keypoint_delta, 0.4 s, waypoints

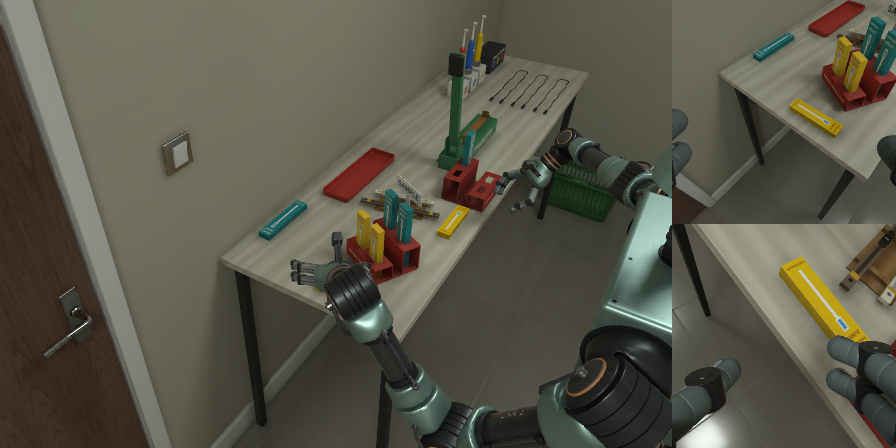R 504 1003 1418, -65 76 -5, -37 -25 89, 55, tips 0 -37 146, 12 36 147, -12 35 147. L -13 772 857, -16 54 83, 99 7 14, 122, tips 0 70 145, 12 -69 147, -12 -69 147. Base. Camera 1130, 0 61 79, 100 0 0

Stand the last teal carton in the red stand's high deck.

R499504504503500496499499504t500500500i500500500m500500500 L499501505505502501496501500t500501500i500500500m500499500 B498504513
